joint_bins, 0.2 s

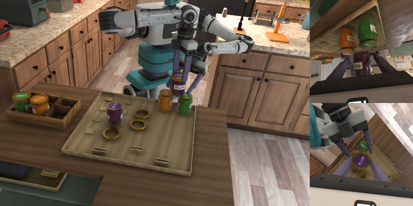R joints 120 46 -98 108 114 -97 162, 409 -200 1112, 0 0 -100, 98 -18 0, 71. L joints 76 19 -86 116 42 -42 41, 407 -193 1039, 30 -83 -47, 94 34 0, 95. Torso joints 390. Base. Camera 1176 -938 1636, -66 52 -54, 58 81 8

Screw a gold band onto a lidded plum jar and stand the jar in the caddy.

129 151 132 143 126 130 109 121 130 148 127 150 128 127 131 189 127 128 128 128
